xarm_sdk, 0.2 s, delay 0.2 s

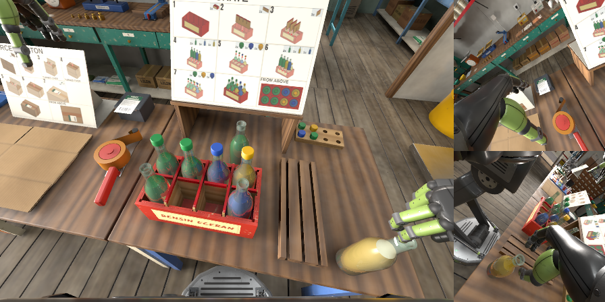R 188 -328 256, 0 1 -100, 13 99 1, 42, tips 14 18 124, 24 75 125, 6 75 125, -10 40 66, -21 39 60. L 521 387 416, 0 0 -100, -100 -1 0, 96, tips 15 12 123, 21 -106 124, 4 -106 125, -13 -107 122, -28 -104 102. Base. Head 0 52. Camera 97 0 600, 62 0 -78, 0 -100 0
right.set_servo_cartesian([188.2, -327.9, 256.4, 179.6, -0.2, 172.3])
right.set_gripper_position(372)
right.move_thumb(14.5, 18.4, 124.0)
right.move_index(23.5, 75.4, 125.3)
right.move_middle(6.2, 75.4, 125.0)
right.move_ring(-9.8, 40.3, 65.9)
right.move_little(-21.4, 38.7, 59.8)
left.set_servo_cartesian([521.5, 386.9, 416.4, 179.8, -0.2, -89.6])
left.set_gripper_position(850)
left.move_thumb(15.1, 12.0, 123.1)
left.move_index(21.1, -105.6, 124.2)
left.move_middle(4.0, -106.2, 125.3)
left.move_ring(-12.5, -106.9, 121.5)
left.move_little(-28.1, -104.4, 102.2)
base.move(0.0, 0.0, 0.0)
head.move(0.1, 51.6)

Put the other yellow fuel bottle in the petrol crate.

right.set_servo_cartesian([187.3, -329.0, 228.8, 180.0, 0.4, 172.3])
right.set_gripper_position(297)
right.move_thumb(15.5, 24.4, 124.0)
right.move_index(23.5, 72.4, 125.3)
right.move_middle(6.2, 73.4, 125.0)
right.move_little(-21.4, 38.7, 58.9)
left.set_servo_cartesian([521.4, 386.8, 416.4, 179.8, -0.3, -89.6])
head.move(0.0, 51.5)
